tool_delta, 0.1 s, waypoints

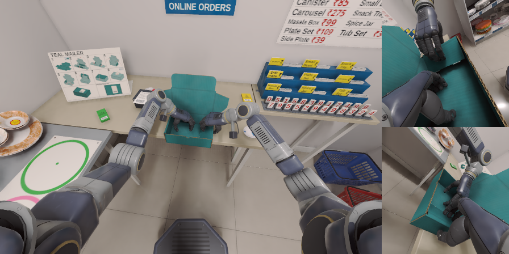R 98 562 446, -3 98 18, -95 -8 30, 41, tips 16 23 124, 21 80 125, 4 80 125, -12 75 122, -28 70 109. L -38 603 491, 2 100 -7, -100 1 -10, 59, tips 15 -9 124, 21 -82 125, 4 -82 124, -13 -83 122, -27 -86 109. Base. Head 0 50. Camera 1470, 0 77 64, 100 0 0

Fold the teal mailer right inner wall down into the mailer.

R499500501499500501497t500503500i500500500m500500500r500500500l500497500 L503503516501502499496t500496501i500501500m500499501r500500500l499500500 B500500500 E501499
